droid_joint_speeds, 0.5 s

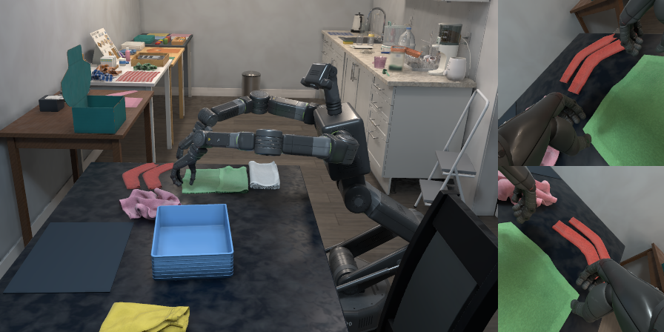R joints 112 21 -103 66 84 -55 34, 711 -92 807, -7 0 -100, 96 26 -7, 29, tips 15 25 124, 21 69 125, 4 69 125, -12 69 122, -27 71 109. L joints 118 25 -113 70 91 -50 33, 703 129 806, -7 0 -100, -96 25 7, 29, tips 15 -25 124, 21 -69 125, 4 -69 125, -12 -70 122, -28 -71 109. Torso joints 133. Base. Camera 481 2012 1632, -2 -93 -37, -100 1 2

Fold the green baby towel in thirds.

[-0.09, -0.01, 0.00, -0.06, -0.04, 0.07, -0.03, 0.70, 0.000, 0.000, 0.000, 0.000, 0.000, 0.000, 0.000, 0.000, 0.000, 0.000, 0.000, 0.000, 0.000, 0.000, 0.000, -0.09, 0.00, -0.01, -0.02, -0.06, 0.07, 0.01, 0.70, 0.000, 0.000, 0.000, 0.000, 0.000, 0.000, 0.000, 0.000, 0.000, 0.000, 0.000, 0.000, 0.000, 0.000, 0.000, 0.000, 0.000, 0.000, 0.000]
